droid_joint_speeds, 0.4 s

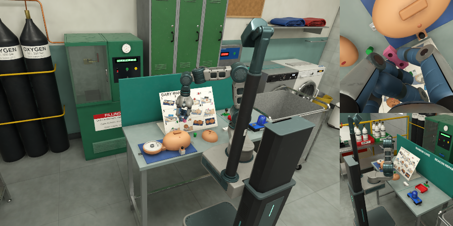R joints 32 -90 5 105 0 71 44, 380 197 174, 0 -1 -100, 97 23 0, 0, tips 0 21 129, 15 0 160, 0 -19 96, -15 0 160. Torso joints 587. Base. Camera -634 792 836, 79 -39 -47, -42 -91 5

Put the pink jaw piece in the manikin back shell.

[-0.48, 0.00, 0.60, -0.60, 0.02, -0.01, 0.84, 1.00, 0.000, 0.000, 0.000, 0.000, 0.000, 0.000, 0.000, 0.000, 0.000, 0.000, 0.000, 0.000, 0.003, 0.000, 0.000, 0.000]
